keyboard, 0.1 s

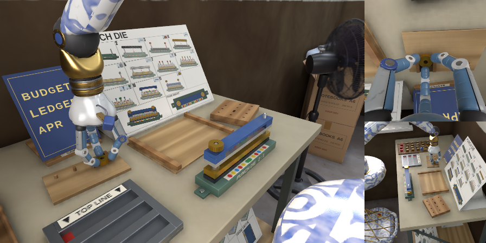R -185 295 431, 0 100 0, -99 0 -13, 24, tips 0 -20 147, 18 10 147, -17 9 147. Base. Camera 1126, -1 44 90, 100 2 0

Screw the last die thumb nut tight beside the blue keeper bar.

> x23 thumb 0 4 -2 index -5 -3 -3 middle 5 -3 -3
